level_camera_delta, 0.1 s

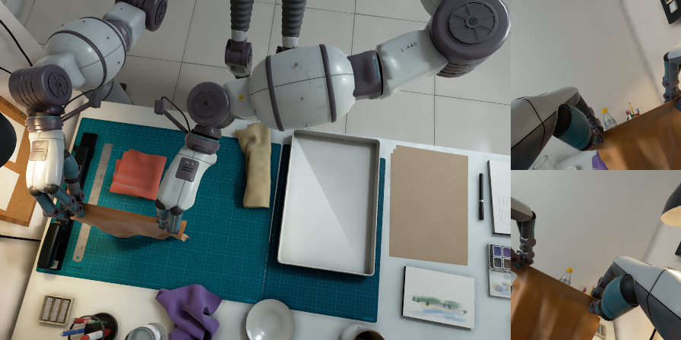R -369 781 152, 14 84 -53, -10 -52 -85, 0, tips 21 47 154, 31 63 155, 6 60 154. L -170 767 123, -28 84 -47, 12 51 85, 0, tips 23 -47 154, 31 -63 155, 6 -59 154. Base. Camera 1038, 1 96 29, 100 -1 0

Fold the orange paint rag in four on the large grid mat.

R503490523499499500500t501518494i499488495m500496498 L504489522498500500501t499484494i499510497m500502499 B500500500
